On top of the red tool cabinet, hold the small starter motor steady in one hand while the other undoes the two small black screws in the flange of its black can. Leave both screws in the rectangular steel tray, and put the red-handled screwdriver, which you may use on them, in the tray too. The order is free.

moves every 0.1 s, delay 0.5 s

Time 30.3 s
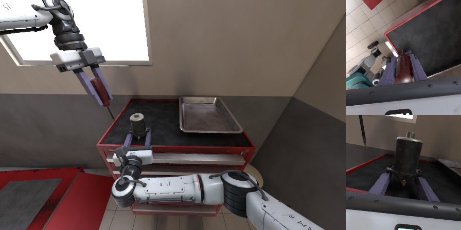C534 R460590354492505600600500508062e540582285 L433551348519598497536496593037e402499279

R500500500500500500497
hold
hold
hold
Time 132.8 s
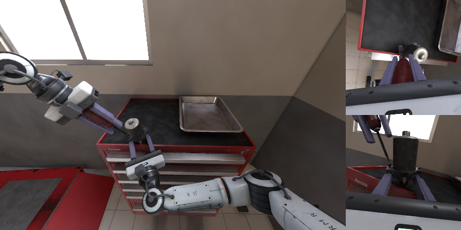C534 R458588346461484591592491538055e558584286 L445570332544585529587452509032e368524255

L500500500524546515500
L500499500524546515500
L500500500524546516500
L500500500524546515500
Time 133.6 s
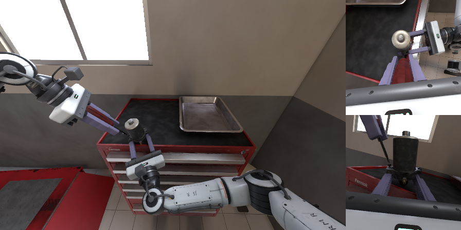C534 R459588346461484591592491538055e558584286 L445570332545585528514525404032e368528256

L500501500523543514500
L500501500514527509500
hold
hold
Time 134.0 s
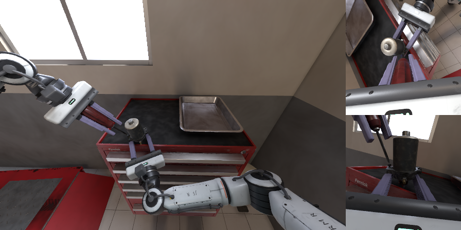C534 R458588346461484591592491538055e558584286 L445570332545585528445551434032e368528257

L500499500500500500500
hold
L500500501502503501500e499498498
L500500501511520506500
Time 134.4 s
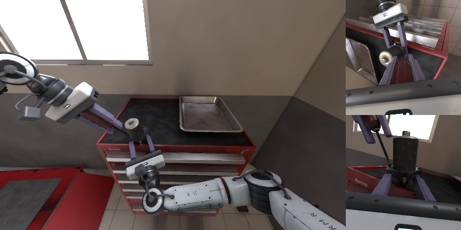C534 R459588346461484591592491538055e558584286 L445570332545585528415550484032e368530257

L500500500519535511500
L500502500514525508500
L500503501505509503500
R500498500500500501500 L500506501500501502500
R499495500500499502500 L501508500498498501500
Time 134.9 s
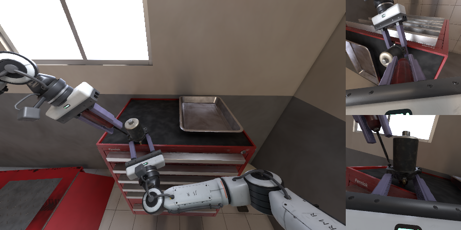C534 R458588346461484591592491538055e558584286 L445570333545585528413549491032e368530257

L500507500494491499500
R498494499501500502500 L500507500489482496500e501495501
L500507500482469492500
L500507499477457488500
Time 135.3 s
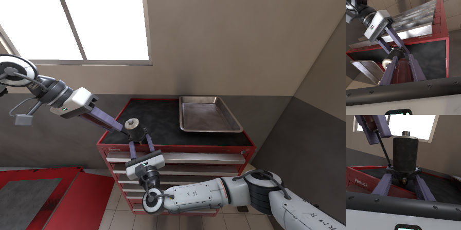C534 R459588346461484591592491538055e558584286 L445571333545585528411539525032e368531257

L500508500474452486500
L499508500474451485500
L499508500474451486500e501497501
L499508500473451486500e502494502
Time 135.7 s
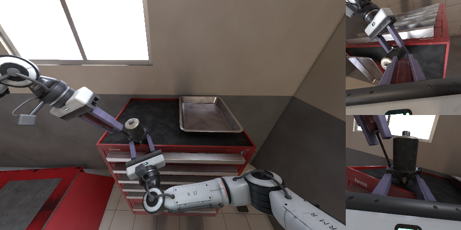C534 R459588346462485591592491537055e558584286 L445572333545585528411546504032e368529257

L499508500473451486500e502495502
L499508500473450486500e502495502
L499508499473450487500
L499508499473451487500
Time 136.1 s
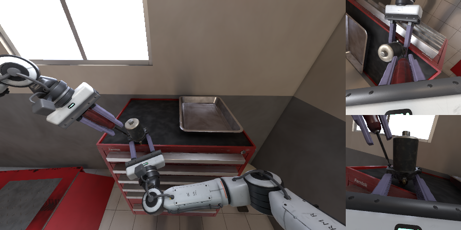C534 R459588346462485591592491537055e558584286 L445571333545585529447551432032e368529256

L499508499473451486500
L499508499473451486500
L499508499473451486500
L500508499473451486500e502495502
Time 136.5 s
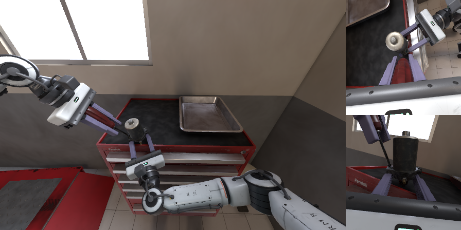C534 R459588346462485591592491537055e558584286 L445571333545585529521521405032e368527256

L500508498473451486500e503492502
L500508498473451486500
L500508498473451486500
L500508498472451486500
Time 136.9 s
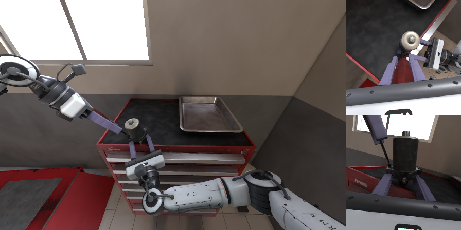C534 R459588346462484591592491537055e558584286 L445571333545585529579478443032e368526256

L501507499472451486500
L501507499473451486500e502493501
L501507498474451485500e502493500
L501507499474451485500e502495501
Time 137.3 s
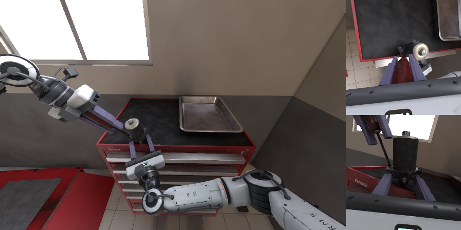C534 R459588346462484591592491537055e558584286 L445571333544585529583449521032e368524255

L500507499473451485500e502496502
R498495500 L500506499475455486500e502495501
R499498500500499501500 L500502499484472491500
R500501500499500500500 L500498499495491497500
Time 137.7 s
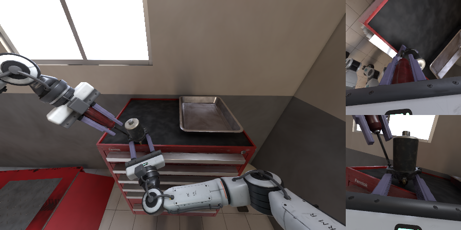C534 R459588346462484591592491537055e558584286 L445571333544585528530456585032e369522255

L501496499503506502500
L500495499509517506500
L500497499516530510500
L500499500522542514500
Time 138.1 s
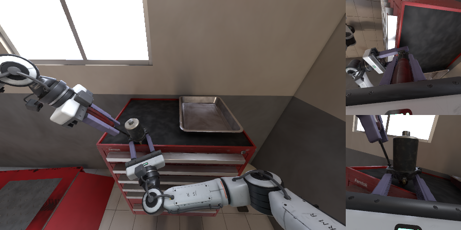C534 R458588346461484591592491538055e558584286 L445571333545585528462490592032e369521254

L500500500525547516500
L500499500525548516500e500502501
L500500499525547516500
L500500500525547515500
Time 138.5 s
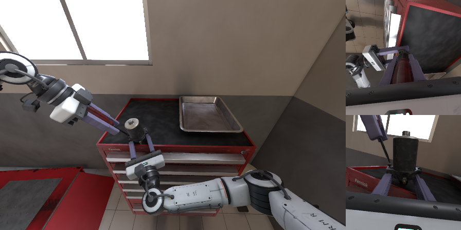C534 R458588346461485591592491538055e558584286 L445570332545585528477481595032e369521255

L500500500525548515500
L499499500525548516500e500501501
L500499500525548516500
L501499500525548516500
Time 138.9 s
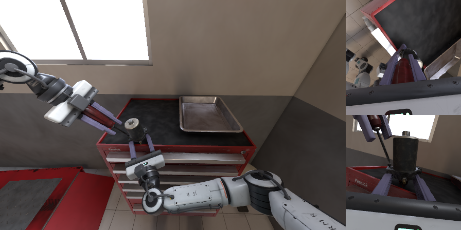C534 R458588346462485591592491538055e558584286 L445570332544585528548451573032e369523255

L500500500525548516500
L499500500525548516500
L500500500525548515500e499502499
L500500500525548515500
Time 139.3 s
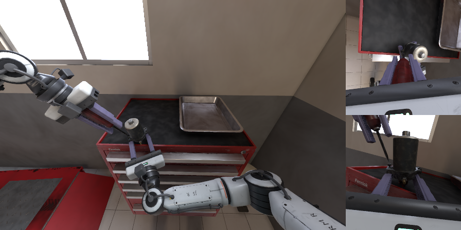C534 R459589346462485591592491538055e558584286 L445570332544585528589454500032e369525256

L500500500525548516500
L500500500525548516500
L500500501525548516500
L500500501525548516500e500500500
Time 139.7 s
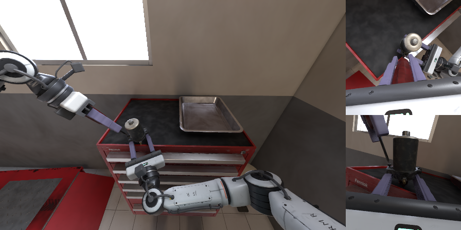C534 R459589346462485591592491537055e558584286 L445570332544585528568489428032e368526256

L500499500525548516500
L500499500525548516500
L500500500525548516500
L500500500525548516500
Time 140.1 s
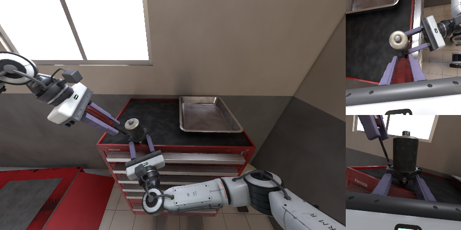C534 R459589346462485591592491537055e558584286 L445570332544585528500532405032e368528257

L500500500525548516500e499501499
L500501500523544514500
L500500500514527509500
L500500500505510504500
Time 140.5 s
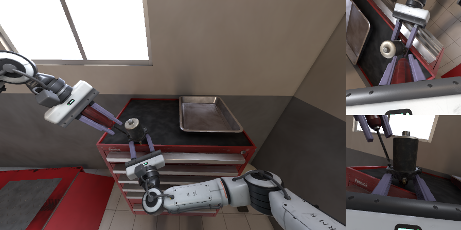C534 R459588346462485591592491537055e558584286 L445570332545585528432553449032e368529257

L500500500501502501500
L500500500
L500500500499498499500
L500500500495490496500
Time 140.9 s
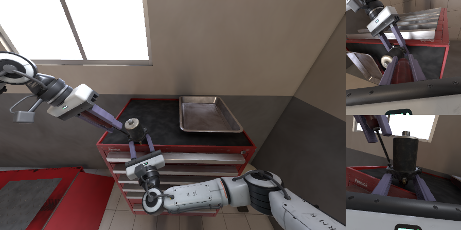C534 R459588346462485591592491538055e558584286 L445570332545585528411541520032e368530257

L500501500491482494500
L500502500493487496500
L501503501
R500498500500499501500 L501506501499499501500
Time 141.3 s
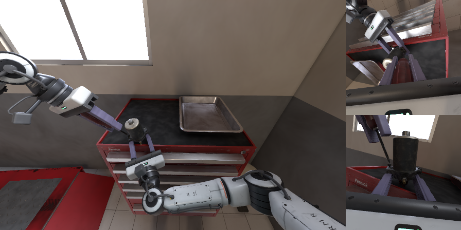C534 R459588346462485591592491538055e558584286 L445570332545585528411539525032e368530257

R499495500 L500508500498498501500
R498495499501500502500 L500507500495492499500
L499507500490483496500
R498495500 L499507500483469491500e502496502
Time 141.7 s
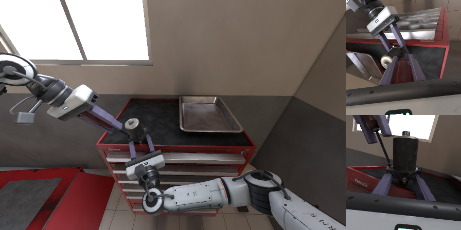C534 R459588346462485591592491538055e558584286 L445571332545585529411545505032e368530257

L499507500477457488500e502495502
L500507500474452486500e502495502
L500507500474451486500
L499507500474452486500
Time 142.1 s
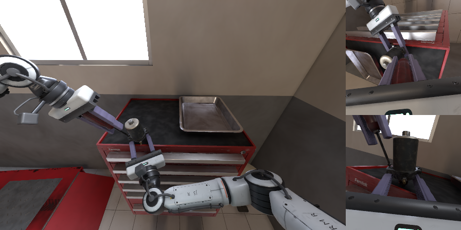C534 R459588346462484591592491537055e558584286 L445571333545585529412548495032e368530257

L499508500474452486500
L499508500473451486500
L499508499473451486500e502495502
L499508499473451486500e502493501
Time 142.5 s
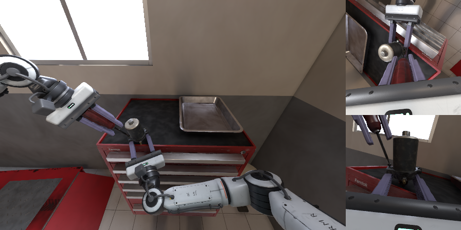C534 R459588346462485591592491537055e558584286 L445571333545585529448551431032e368528257

L499508499473451486500
L500508499473452487500
L500508499473452487500
L500508498473451486500
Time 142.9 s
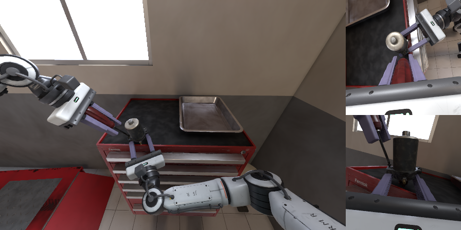C534 R458588346461484591592491538055e558584286 L445571333545585529521521405032e368527256

L500508498473451486500e501495501
L500508498473452486500e502495502
L500508498473452486500e502495502
L500507498473452486500e502496502
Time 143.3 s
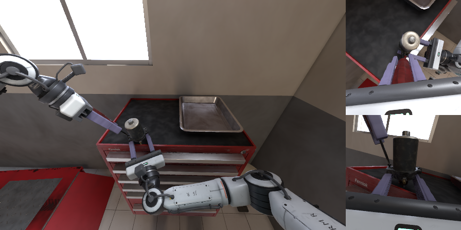C534 R459588346461484591592491538055e558584286 L445571333544585529579478443032e368526256

L501507498473452486500e502495502
L501507498473452485500e502496502
L501507499473452485500e502494501
L501507499473452486500
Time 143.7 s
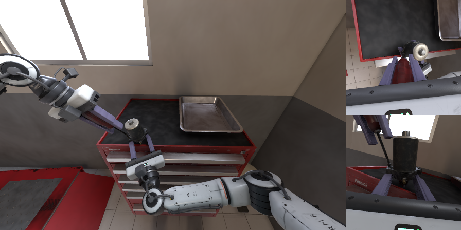C534 R458588346461484591592491538055e558584286 L445571333544585528583449522032e368524256

L501507499473451486500
L501507499474451486500
L501506498476455486500
R500498500500500501500 L501502499484472491500
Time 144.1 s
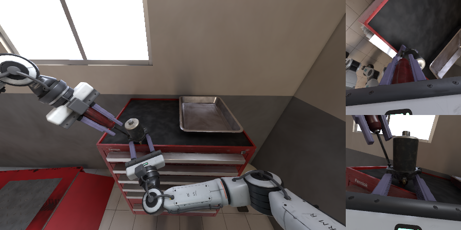C534 R459588346461484591592491538055e558584286 L445571333545585528530456585032e369523255

R500501500499500500500 L500498499494492497500
L501497499503507502500
R501502500 L500496499510517506500
R501502500500500499500 L500497499517531510500e500499499
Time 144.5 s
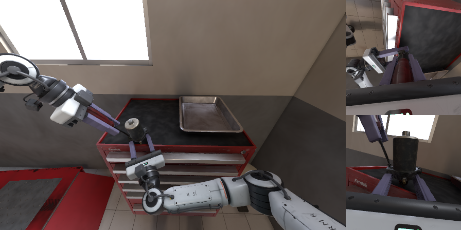C534 R459588346462484591592491537055e558584286 L445571333544585529456493589032e369521254

L500499499522542514500
L500499500524547515500
L500500500525548516500
L500500500525547516500
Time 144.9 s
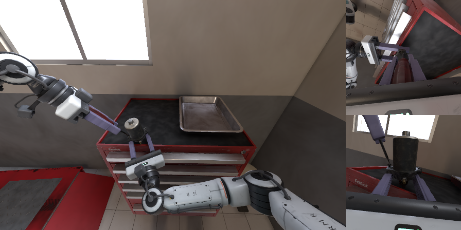C534 R458588346461485591592492538055e558584286 L445570332545585528449498586032e369521254

L500499499525547516500
L500499500525548516500e500502501
L500500500525548515500
L500500500525548515500
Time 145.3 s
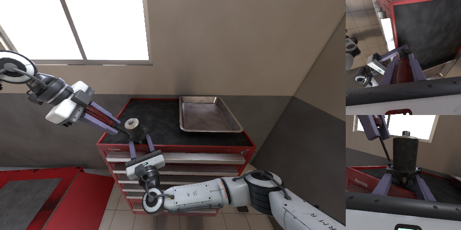C534 R458588346461485591592491538055e558584286 L445570332545585528513463592032e369523255

L500500500525548516500e500502501
L500500500525548516500
L500500500525548516500
L500500501525548516500
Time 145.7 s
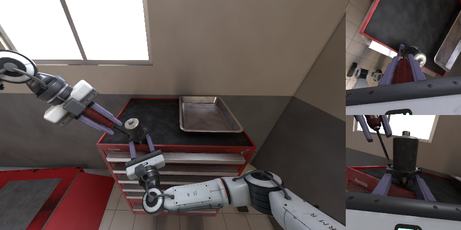C534 R459588346461485591592491538055e558584286 L445570332544585528575448540032e369524256

L500499501525548515500e500501500
L500499500525548515500
L500499500525548516500
L500500500525548516500
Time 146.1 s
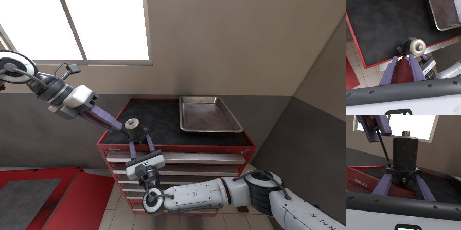C534 R458588346461485591592491538055e558584286 L445570332544585528586468460032e368526256

L500500500525548516500
L500500500525548516500e499501499
L500500501525548516500
L500500501525548516500
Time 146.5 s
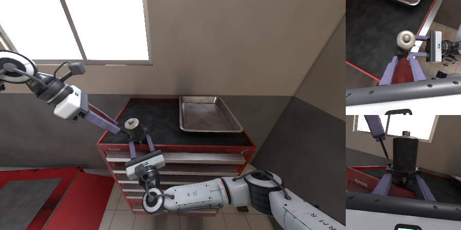C534 R459588346461485591592491538055e558584286 L445570332544585528538511408032e368527256

L500500500525548516500
L500500500525548516500
L500501500523544515500e500500500
L500500500514528509500
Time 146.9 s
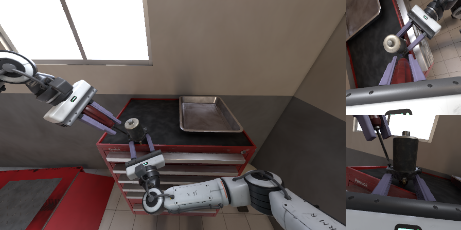C534 R459588346461485591592491538055e558584286 L445570332544585528463546419032e368528257

L500500500505510503500
hold
hold
L501499500510520507500
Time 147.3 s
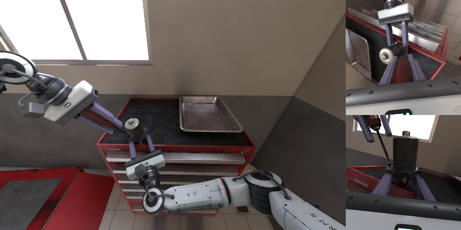C534 R459588346461485591592491538055e558584286 L445570332544585529414550486032e368530257

L501499500519536512500
L500501500514526509500
L500504501505509503500
R500498500500500501500 L500506501500501501500
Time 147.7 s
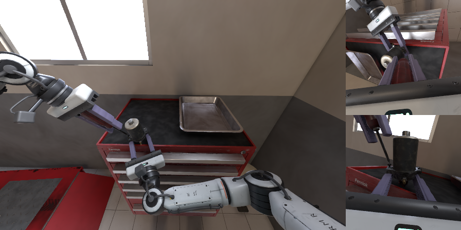C534 R459588346461485591592491538055e558584286 L445570332545585528411545504032e368530257

R499496500 L500507500498499501500
R499495500501499502500 L501507500495492499500
L500506500490482495500
L500506500483470491500e501496501
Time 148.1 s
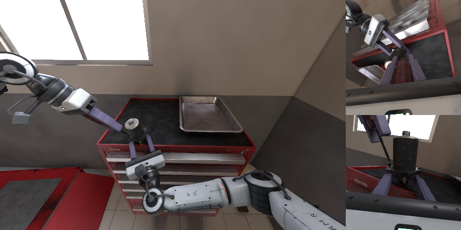C534 R459588346461485591592491538055e558584286 L445570332545585529415530543032e368531257

L500506500478460488500e501493500
R499496499500500502500 L500506500476455488500e502497503
L500506499475454487500e502498503
L500506499475454487500e501496501
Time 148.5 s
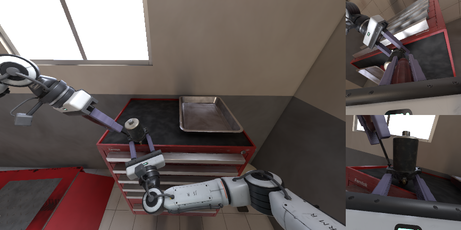C534 R459588347461484591592491538055e559584286 L445571333544585529413534535032e368531257

L500506499475455487500
L500506500475455487500
R499495500 L500506499475454486500
L500506499476454487500
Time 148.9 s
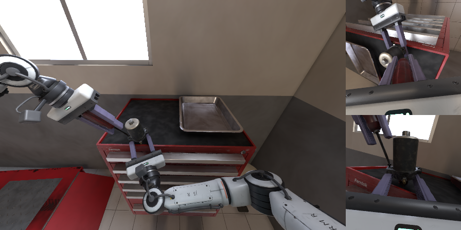C534 R459588346462484591592491537055e558584286 L445571333544585529420552469032e368529257

L500506499476454487500e501494500
L500506499475454486500
L500507499475455486500
L500507499475455487500
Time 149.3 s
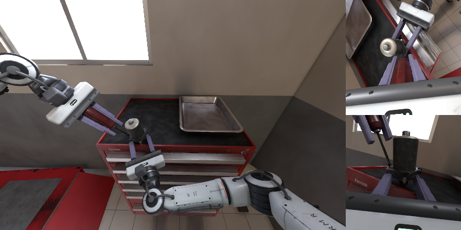C534 R459588346461484591592491538055e558584286 L445571333544585528473542413032e368528257

L500506498475454487500
L500506498475454487500
L500507498475455487500e502495502
L500507499475455486500e502494501
